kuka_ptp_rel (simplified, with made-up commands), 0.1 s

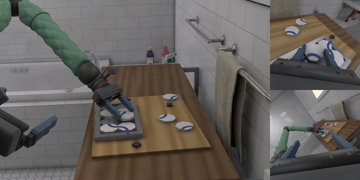R joints 46 24 -14 125 -83 70 12, 629 -50 1150, 8 99 -10, 91 -11 -41, 110. L joints -7 114 -14 124 -125 4 46, 686 476 903, 74 -38 -55, -46 -89 0, 60. Torso joints 512. Base. Camera 970 -573 1404, -21 91 -36, 98 21 -4

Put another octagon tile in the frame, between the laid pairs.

L: GRIP(51.7)
